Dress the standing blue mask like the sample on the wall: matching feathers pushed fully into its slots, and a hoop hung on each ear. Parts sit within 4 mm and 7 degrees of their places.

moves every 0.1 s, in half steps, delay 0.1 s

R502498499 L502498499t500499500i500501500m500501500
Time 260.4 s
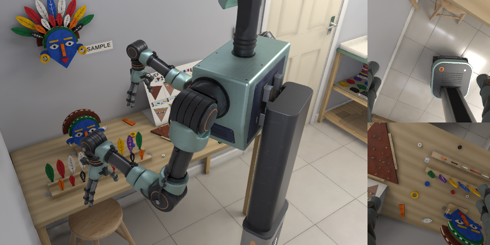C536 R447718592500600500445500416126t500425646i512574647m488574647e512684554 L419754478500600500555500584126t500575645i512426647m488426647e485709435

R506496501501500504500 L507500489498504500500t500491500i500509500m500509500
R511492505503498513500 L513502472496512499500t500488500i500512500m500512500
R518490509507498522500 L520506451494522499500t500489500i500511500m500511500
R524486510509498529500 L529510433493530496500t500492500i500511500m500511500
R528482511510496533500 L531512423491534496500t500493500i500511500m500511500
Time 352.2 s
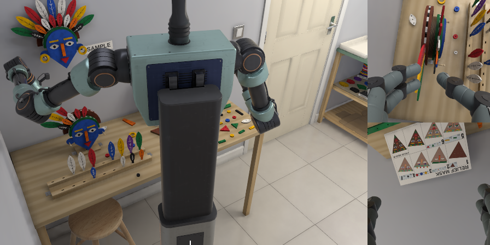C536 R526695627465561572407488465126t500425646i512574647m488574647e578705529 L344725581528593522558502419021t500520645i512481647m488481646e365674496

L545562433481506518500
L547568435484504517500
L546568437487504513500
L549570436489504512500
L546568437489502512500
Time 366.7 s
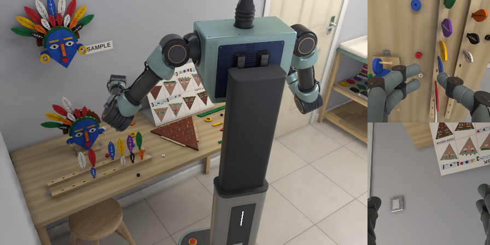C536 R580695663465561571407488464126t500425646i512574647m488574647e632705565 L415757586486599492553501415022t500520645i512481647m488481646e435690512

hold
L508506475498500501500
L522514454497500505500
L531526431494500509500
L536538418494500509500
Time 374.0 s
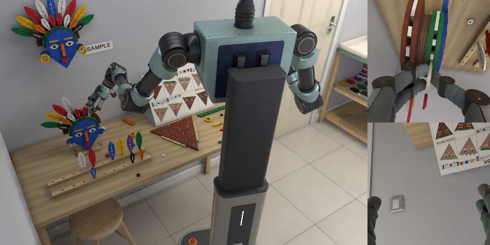C536 R580695663465561571407488464126t500425646i512574647m488574647e632705564 L382745605442576472554510417002t500510645i512492647m488490646e446697548

L502496499t500504500i500496500m500496500
L512478503t500510500i500489500m500491500
L525460506t500508500m500493500
L549458502
L574470493499500498500i500497500
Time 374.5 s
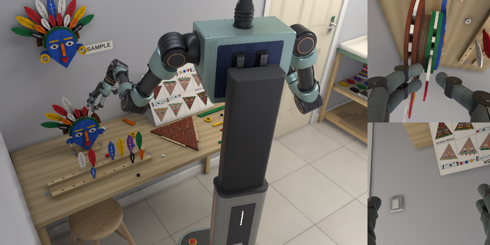C536 R579695663465561571407488464126t500425646i512574647m488574647e632705564 L387740606442576472554511417020t500519645i512482647m488482646e448698547

L589492480499500496500
L592514469499500494500
L592532459500500492500
L587542453500500492500
L580548449500500492500
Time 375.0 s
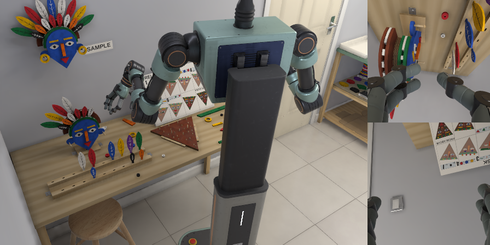C536 R580695663465561571407488464126t500425646i512574647m488574647e632705564 L411744598446579472554508416021t500520645i512481647m488482646e460706536

L576552449500500492500
L572554448500502492500
L573560446500502492500
L573562446500500492500
L570564447500500490500
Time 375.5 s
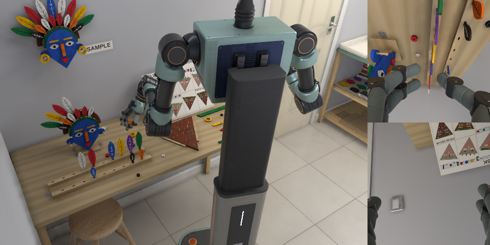C536 R580695663465561571407488464126t500425646i512574647m488574647e632705565 L429758586451583473553504416021t500520645i512481647m488482646e471710525

L563568453500502490500
L555576460500502492500
L544582470501500494500
L532584479501500496500
L517572488
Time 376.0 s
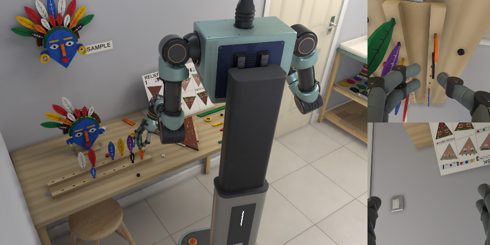C536 R580695663465561571407488464126t500425646i512574647m488574647e632705565 L445780575457586473553500415021t500520645i512481647m488482646e486711515

L505552495
L500524498
L500508498
hold
hold
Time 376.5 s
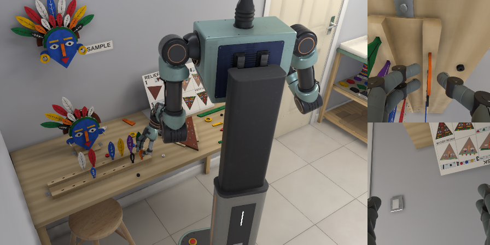C536 R580695663465561571407488464126t500425646i512574647m488574647e632705565 L446788575457586473553500415021t500520645i512481647m488482646e487711517

Lt500497500i500505500m500504500
L499502498500500498500t500496500
Li500506500m500504500
Lt500496500i500506499m500504500
Lt500496500i500506499m500504500
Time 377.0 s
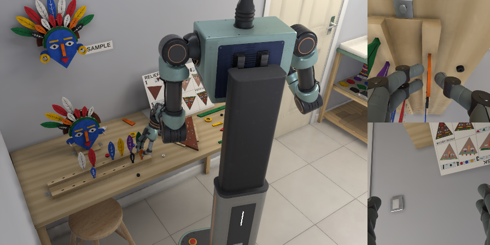C536 R580695663465561571407488464126t500425646i512574647m488574647e632705565 L446788575458587474553500415012t500516645i512487647m488486646e486711517

Lt500496500i500505500m500504500
Lt500496500i500504500m500505500
L500494498t500496500i500504500m500505500
L500476498t500496500i500505500m500505500
L498456500500500502500t500501500i500501500m500505500
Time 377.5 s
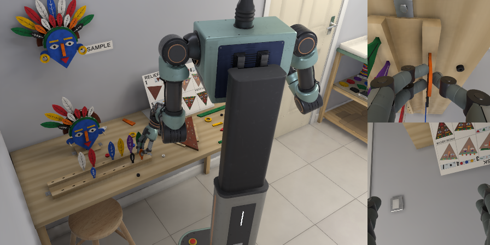C536 R580695663465561571407488464126t500425646i512574647m488574647e632705565 L446786575458587474553500415002t500511646i512493647m488491647e487711516

L485436504496500507500t500496498i500503498m500503498
L470424511491500512500t500488494i500509495m500508496
L456420522486498517500t500480490i500514493m500512493
L444420534482498522500t500480489i500515493m500514493
L439420547481498528500t500481490
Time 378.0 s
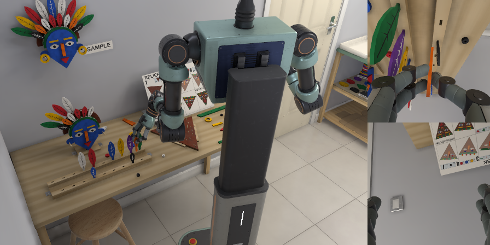C536 R580695663465561571407488464126t500425646i512574647m488574647e632705565 L438769578450580467553499415000t500509644i512494646m488493646e485711519

L439426555480500530500
L444432562480502530500
L444436569483502529500
L441444572485504529500
L439454572487506528500
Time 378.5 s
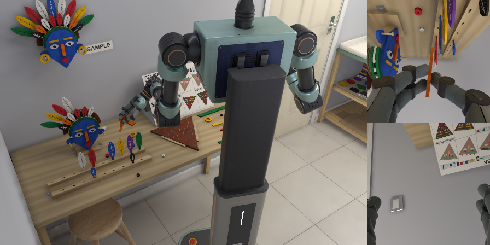C536 R580695663465561571407488464126t500425646i512574647m488574647e632705565 L420749596430555455553499415000t500509644i512494646m488493646e479709545

L432462570489508528500
L422470566491508527500
L416486550492508523500
L416496533493508521500
L431510512495506513500
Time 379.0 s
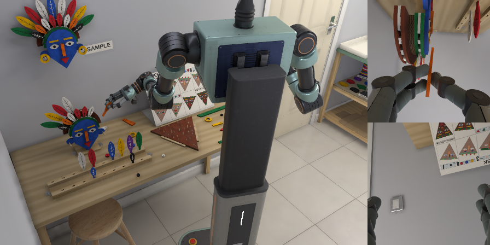C536 R580695663465561571407488464126t500425646i512574647m488574647e632705564 L400743612417533456548502412000t500509644i512494646m488493646e470700564

L451516496499504506500
L477512492
hold
hold
L502498499500502500500
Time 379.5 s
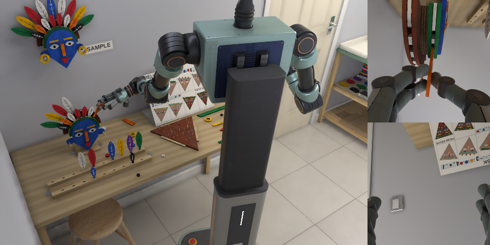C536 R580695663465561571407488464126t500425646i512574647m488574647e632705564 L393745611415530457546503411000t500509644i512494646m488493646e467697567

L500498498
hold
hold
L499500496
L495502495
L495502495
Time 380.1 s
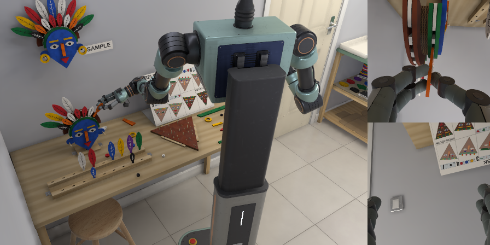C536 R579695663465561571407488464126t500425646i512574647m488574647e632705564 L393745611415530457545502411000t500509644i512494646m488493646e467698566

L497502495
L497502495
L497502495
L497502495
L497504495t500482491i500516492
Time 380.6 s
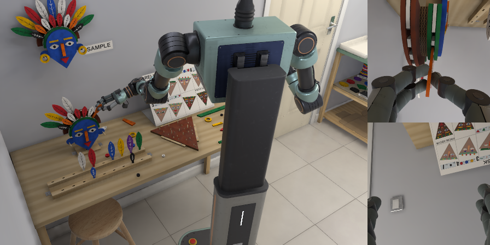C536 R579695663465561571407488464126t500425646i512574647m488574647e632705564 L392747611415530457545502411000t500509644i512494646m488493646e466697566

hold
hold
hold
L494508492
L486516488
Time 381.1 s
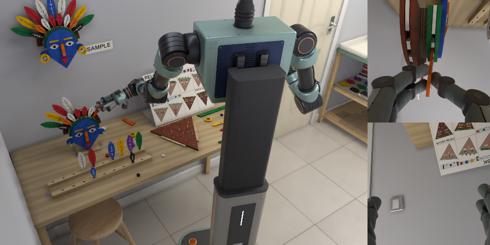C536 R580695663465561571407488464126t500425646i512574647m488574647e632705564 L391748610415530457545503411000t500509644i512494646m488493646e466697567

R500498498 L484516488
L488512491
L494508492
hold
hold
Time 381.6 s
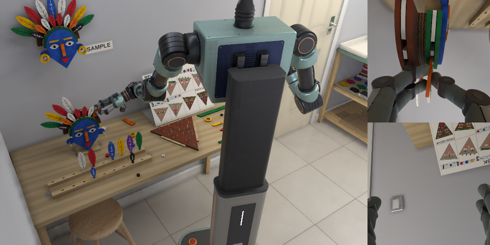C536 R580695663465561571407488464126t500425646i512574647m488574647e632705564 L388751609415530457545503411000t500509644i512494646m488493646e464696568

L497500495
L497500495500498500500t500486493i500512494m500511495
Lt500495498i500504498m500504498
L499500498t500501500i500499500m500499500
L499498498t500502500i500498500m500498500
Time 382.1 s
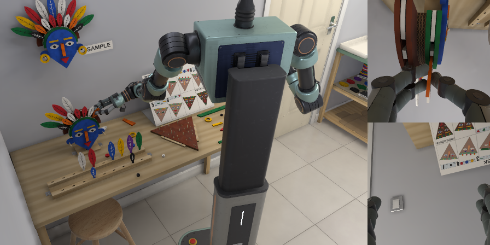C536 R580695663465561571407488464126t500425646i512574647m488574647e632705564 L388751609415530457546503411000t500510645i512493646m488492646e464695569

Lt500503500i500497500m500497500
L501498496t500504500i500496500m500496500
L504494499t500510500i500490500m500490500
L516482504t500507500
L527470509500500498500
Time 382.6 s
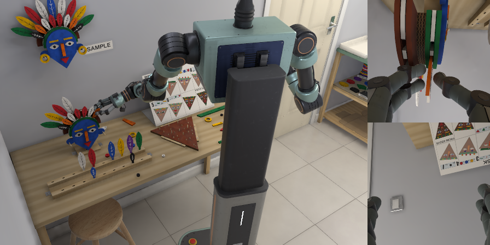C536 R579695663465561571407488464126t500425646i512574647m488574647e632705565 L389750609415530457546502411014t500517645i512486646m488486646e464695569

L539468509504500491500t500501501
L545476503508498483500t500501501
L550492489514496477500
L549506477515496471500
L547518468518496467500
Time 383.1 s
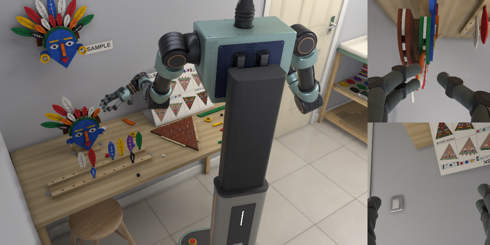C536 R580695663465561571407488464126t500425646i512574647m488574647e632705565 L401747609423548459548502412022t500520646i512482646m488481646e469703558

L542524463518496467500
L542528455518496467500
L544530447519496465500
L546530437518496467500
L548532427518498467500
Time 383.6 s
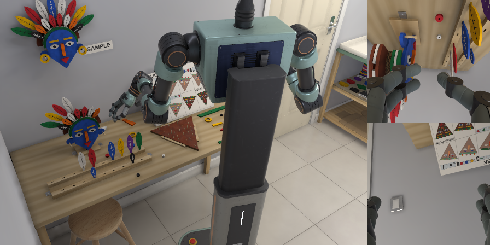C536 R580695663465561571407488464126t500425646i512574647m488574647e632705565 L414755597443575468551502414022t500520646i512482646m488481646e467708538

L551534418518498467500
L552534414518500467500
L549536417518500467500
L545542426518500467500
L537552439518498467500
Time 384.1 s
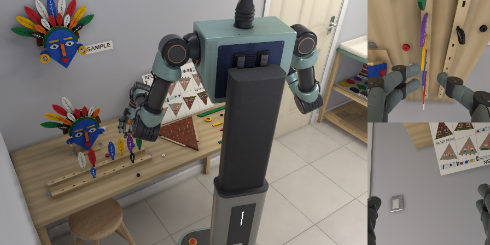C536 R580695663465560571407488464126t500425646i512574647m488574647e632705565 L426764578465592481551502414022t500520646i512482646m488481646e460706514

L531562450518498467500
L524570461518498467500
L518578467515498471500
L511568482509498482500
L506552493
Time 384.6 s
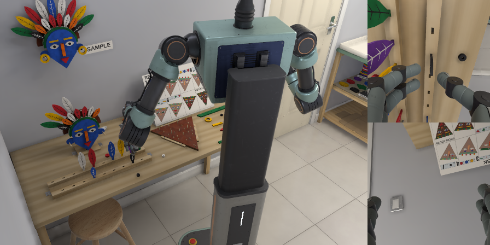C536 R579695663465561571407488464126t500425646i512574647m488574647e632705565 L434784567492600495553500415022t500520646i512482646m488481646e453698497

L502526499502500499500
hold
hold
hold
hold
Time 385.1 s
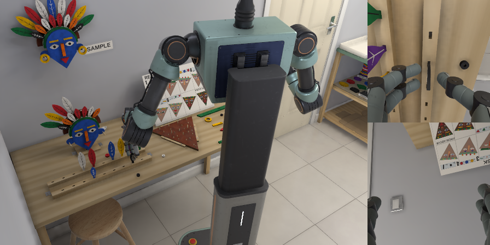C536 R580695663465561571407488464126t500425646i512574647m488574647e632705565 L435787567493600495553500415022t500520646i512482646m488481646e454699498

hold
L500500500t500495500i500504501m500504501
L500502500
Lt500494500i500505500m500505500
L500500498t500494500i500506500m500506500
Lt500495500i500506500m500506500
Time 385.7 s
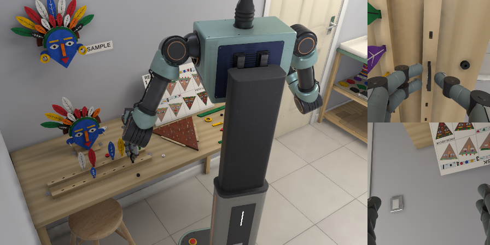C536 R579695663465561571407488464126t500425646i512574647m488574647e632705565 L434788568493600495553500415012t500515646i512486647m488485647e454699498

Lt500495500i500506500m500506500
Lt500495500i500506500m500506500
L500494498t500495500i500506500m500506500
L500476498t500496498i500504498m500504498
L500458500500500502500t500488494i500509495m500509495
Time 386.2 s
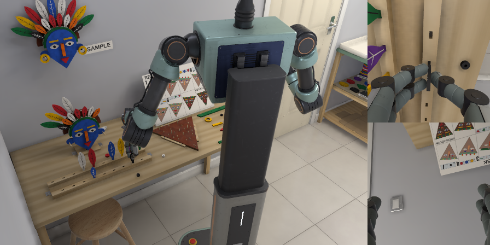C536 R579695663465561571407488464126t500425646i512574647m488574647e632705565 L434787568493600496553500415001t500510646i512492648m488491648e454699498

L500444510496500507500t500481489i500515492m500514492
L496438524490500514500t500479488i500516492m500515492
L494430542484500523500i500516492m500516492
L493422554481502528500
L489420563478500530500m500516493
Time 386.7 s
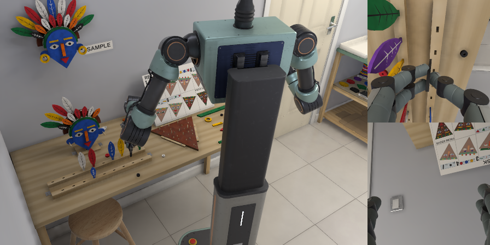C536 R579695663465561571407488464126t500425646i512574647m488574647e632705565 L433771574480597488553500415000t500508645i512493646m488492646e456702506

L482424568476498529500
L468444573477498527500
L454462577478498530500
L445480575480500532500
L440492570481504535500
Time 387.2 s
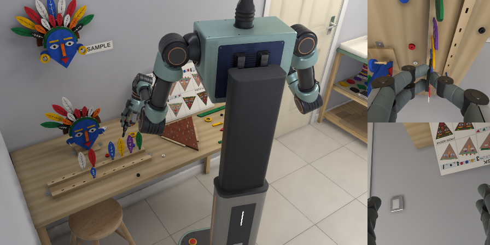C536 R580695663465561571407488464126t500425646i512574647m488574647e632705565 L424756593456584469554497416000t500508645i512493646m488492646e467708536

L440498562483506537500
L442498554485508537500
L445496548487508536500
L450494545488508534500
L453492542488508532500
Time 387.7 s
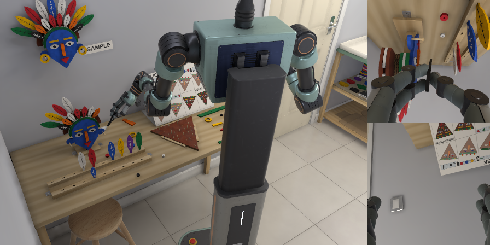C536 R580695663465561571407488464126t500425646i512574647m488574647e632705565 L408754608431561460551501414000t500508645i512493646m488492646e470703558

L459494535489508528500
L470496522493506521500
L480498507497504512500
L490500500499502506500
L497498497500502502500
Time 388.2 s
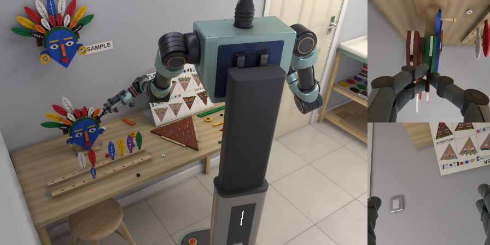C536 R580695663465561571407488464126t500425646i512574647m488574647e632705564 L399753615420543459547504412000t500508645i512493646m488492646e469697569

hold
hold
hold
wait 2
L499498496
L499500496
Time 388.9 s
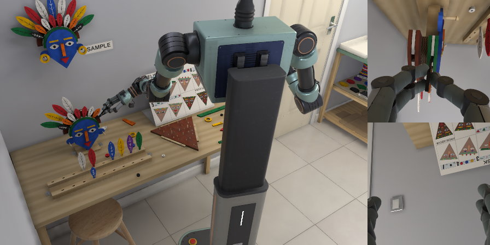C536 R580695663465561571407488464126t500425646i512574647m488574647e632705565 L399753615419543460546503411000t500508645i512493646m488492646e469697568

hold
hold
hold
L499498496
L498498493
L496500491
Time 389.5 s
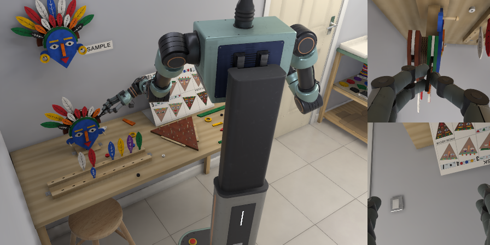C536 R580695663465561571407488464126t500425646i512574647m488574647e632705565 L398753615419543460546503411000t500508645i512493646m488492646e468697568

L496500493
L495500495
L495500497
L495502495
L495502495
